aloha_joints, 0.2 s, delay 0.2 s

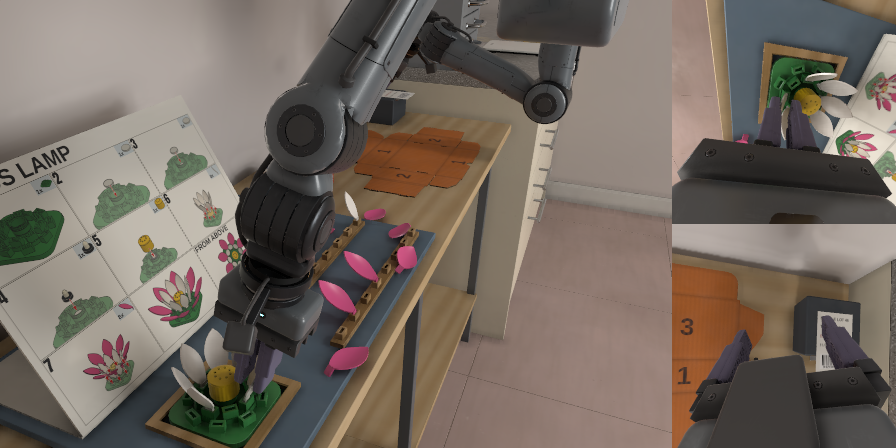R joints -5 3 -1 123 30 -80 -51, 494 -309 133, 60 -11 -79, 27 -90 33, 94. L joints 27 112 -94 91 -9 20 -1, 153 738 80, 24 2 -97, 97 7 24, 13. Torso joints 435. Base. Camera -158 1121 512, 43 -78 -46, -88 -48 0
[0.466, 1.962, -1.645, 1.580, -0.161, 0.354, -0.017, 0.14, -0.083, 0.053, -0.024, 2.146, 0.521, -1.392, -0.890, 1.00, 0.435, 0.000, 0.000, 0.000]

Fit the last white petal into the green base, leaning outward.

[0.463, 1.983, -1.637, 1.596, -0.166, 0.358, -0.019, 0.25, -0.083, 0.054, -0.025, 2.146, 0.521, -1.392, -0.890, 1.00, 0.435, 0.000, 0.000, 0.000]
